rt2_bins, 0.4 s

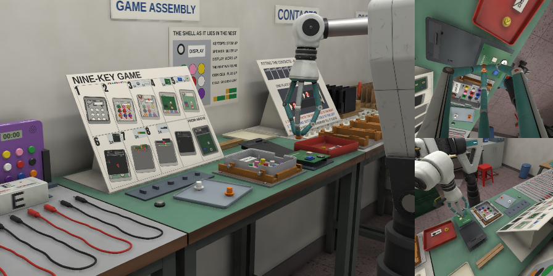R 437 -283 869, 0 8 -100, -99 15 2, 8, tips 0 -10 199, 9 5 199, -9 5 200. Camera -253 887 1151, 65 -73 -22, -75 -67 1

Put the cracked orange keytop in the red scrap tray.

0 140 59 119 128 128 128 255 128 128 128 128 128 128 128 128 128
